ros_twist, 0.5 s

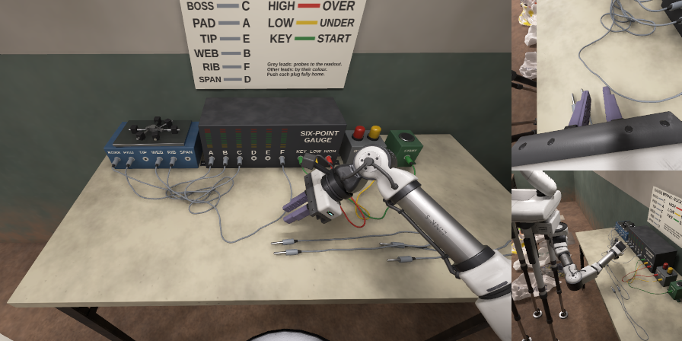R 606 69 879, -19 63 -75, 95 31 1, 22. Base. Head 20 44. Camera 248 28 1355, 68 24 -69, 34 -94 0

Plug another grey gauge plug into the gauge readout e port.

twist: {linear: {x: -0.021, y: -0.079, z: -0.038}, angular: {x: 0.00, y: 0.00, z: 0.36}}
gripper: {position: 0.022}
cmd_vel: {linear: {x: 0.000, y: 0.000}, angular: {z: 0.000}}
head: {pan: 0.00, tilt: 0.00}
